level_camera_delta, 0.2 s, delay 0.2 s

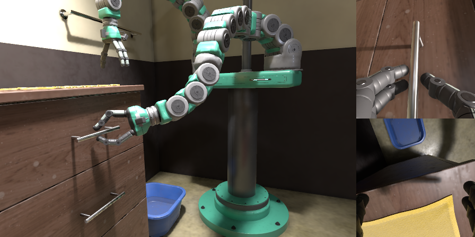R -271 -82 962, 0 100 0, 80 0 -60, 126, tips 0 -75 146, 12 74 147, -12 74 147. L -234 141 639, -93 22 -30, -27 -96 12, 15, tips 0 15 146, 12 -17 147, -12 -17 147. Camera 215, -1 17 99, 100 3 0

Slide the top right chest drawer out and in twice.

R500500500 L487504496500499500485t500492500i500508500m500508500
